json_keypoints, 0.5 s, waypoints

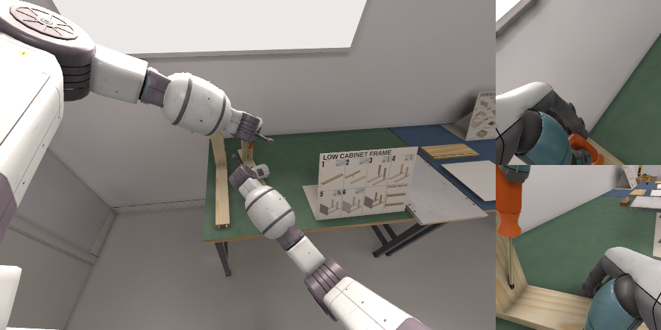R 752 -12 820, 50 21 -84, 38 -93 -1, 34, tips 22 20 153, 22 94 155, 9 55 79. L 799 9 1022, 31 13 -94, -93 26 -27, 10, tips 25 -44 152, 35 -79 155, 8 -70 152. Base. Head 2 46. Camera 125 3 1537, 70 3 -72, 4 -100 0
{"right": {"points": [691.1, -37.6, 920.5, 741.4, 12.6, 820.1, 761.7, -37.4, 819.8], "thumb": [22.0, 20.4, 153.2], "index": [21.9, 94.2, 154.6], "middle": [8.7, 55.5, 79.0]}, "left": {"points": [761.0, -6.5, 1134.7, 784.6, 12.8, 1017.6, 812.6, 4.9, 1025.8], "thumb": [24.8, -43.7, 152.2], "index": [34.5, -78.8, 155.4], "middle": [7.7, -69.8, 151.8]}, "base": [0.0, 0.0, 0.000], "head": [0.036, 0.802]}

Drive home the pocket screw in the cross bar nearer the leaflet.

{"right": {"points": [691.9, -38.2, 919.4, 744.8, 5.3, 819.0, 759.5, -30.8, 818.7], "thumb": [22.7, 49.4, 147.2], "index": [25.9, 65.4, 147.5], "middle": [8.6, 54.7, 79.6]}, "left": {"points": [756.3, -5.9, 1144.3, 783.2, 8.9, 1027.9, 802.2, 9.6, 1034.1], "thumb": [13.2, -62.2, 144.8], "index": [31.3, -61.3, 149.3], "middle": [8.7, -70.0, 152.6]}, "base": [0.1, 0.1, 0.000]}
